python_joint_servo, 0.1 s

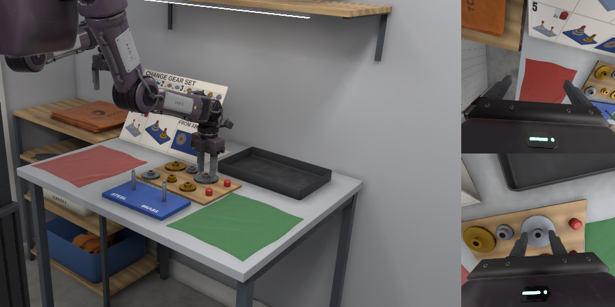R joints 19 2 2 56 -7 -74 18, 531 -247 42, 0 0 -100, -25 -97 0, 44. L joints 30 -3 8 70 -34 -102 28, 590 212 231, 0 0 -100, 0 -100 0, 110. Torso joints 945. Base. Camera -752 -1012 674, 83 44 -36, 48 -87 5
right.servo_j([0.328, 0.042, 0.030, 0.971, -0.117, -1.296, 0.320])
right.gripper.move(0.044)
left.servo_j([0.529, -0.048, 0.148, 1.225, -0.600, -1.778, 0.486])
left.gripper.move(0.110)
torso.move(0.945)
base.move(0.000, 0.000, 0.000)

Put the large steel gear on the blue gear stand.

right.servo_j([0.340, 0.043, 0.024, 0.929, -0.112, -1.264, 0.319])
left.servo_j([0.529, -0.049, 0.149, 1.226, -0.600, -1.778, 0.486])
